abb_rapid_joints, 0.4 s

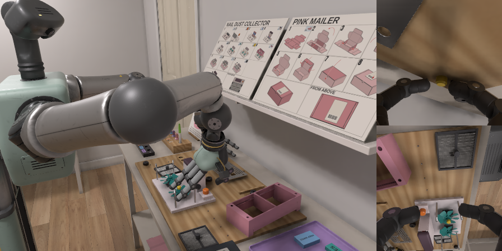R joints 126 61 -121 118 -70 23 -32, 465 -268 175, 1 25 -97, -100 1 0, 46, tips 0 -32 129, 23 100 132, 0 31 131, -23 100 131. L joints 90 19 -115 55 -57 -15 76, 775 264 15, 44 25 -86, -58 81 -6, 21, tips 0 20 128, 23 -102 129, 0 -19 131, -23 -103 129. Torso joints 665. Base. Camera 145 -936 614, 35 88 -32, 92 -39 -4
T_ROB_R: MoveAbsJ [125.7,61.2,-120.8,118.0,-70.4,22.8,-31.9], vmax, fine, tool0;
T_ROB_R: g_MoveTo 45.6;
T_ROB_R: Set_thumb [0.0,-32.4,129.2];
T_ROB_R: Set_index [23.0,99.8,131.6];
T_ROB_R: Set_middle [0.0,30.9,130.8];
T_ROB_R: Set_ring [-23.0,100.2,131.3];
T_ROB_L: MoveAbsJ [89.7,19.0,-115.5,55.4,-57.2,-14.8,75.8], vmax, fine, tool0;
T_ROB_L: g_MoveTo 21.3;
T_ROB_L: Set_thumb [0.0,20.3,128.4];
T_ROB_L: Set_index [23.0,-102.5,128.9];
T_ROB_L: Set_middle [0.0,-18.6,130.9];
T_ROB_L: Set_ring [-23.0,-102.6,129.1];
Set_torso [665.5];
Set_base [0.0,0.0,0.0];

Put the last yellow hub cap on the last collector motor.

T_ROB_R: MoveAbsJ [125.7,61.2,-120.8,117.9,-70.4,22.8,-32.0], vmax, fine, tool0;
T_ROB_R: g_MoveTo 45.7;
T_ROB_R: Set_thumb [0.0,-32.7,129.2];
T_ROB_R: Set_index [23.0,103.4,128.1];
T_ROB_R: Set_middle [0.0,30.8,130.7];
T_ROB_R: Set_ring [-23.0,103.3,128.3];
T_ROB_L: MoveAbsJ [89.6,19.0,-115.5,55.4,-57.1,-14.8,75.9], vmax, fine, tool0;
T_ROB_L: g_MoveTo 11.9;
T_ROB_L: Set_thumb [0.0,16.3,129.5];
T_ROB_L: Set_index [23.0,-102.6,128.8];
T_ROB_L: Set_middle [0.0,-13.6,130.9];
T_ROB_L: Set_ring [-23.0,-102.0,129.7];
Set_base [-0.1,-0.1,0.0];
